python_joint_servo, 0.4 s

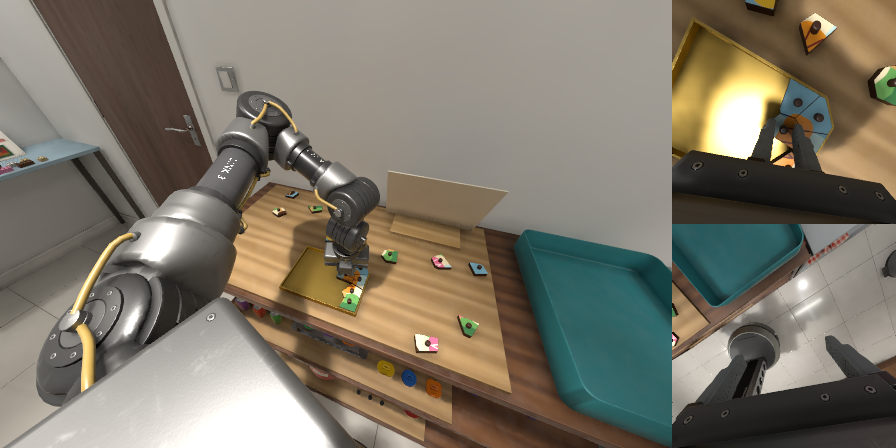R joints -17 138 27 111 -73 43 137, 421 -426 321, 0 0 -100, 0 -100 0, 110. L joints 109 38 -125 129 -70 -14 33, 451 305 46, 20 14 -97, 58 -82 0, 24. Torso joints 661. Base. Head 41 39. Camera 115 56 567, 59 50 -64, 65 -76 0
right.servo_j([-0.294, 2.404, 0.479, 1.936, -1.273, 0.742, 2.384])
right.gripper.move(0.110)
left.servo_j([1.904, 0.655, -2.183, 2.256, -1.226, -0.246, 0.576])
left.gripper.move(0.024)
torso.move(0.661)
base.move(0.000, 0.000, 0.000)
head.move(0.709, 0.689)

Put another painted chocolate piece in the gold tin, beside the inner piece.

right.servo_j([-0.297, 2.406, 0.480, 1.934, -1.273, 0.743, 2.384])
left.servo_j([1.956, 0.745, -2.149, 2.123, -1.199, -0.079, 0.208])
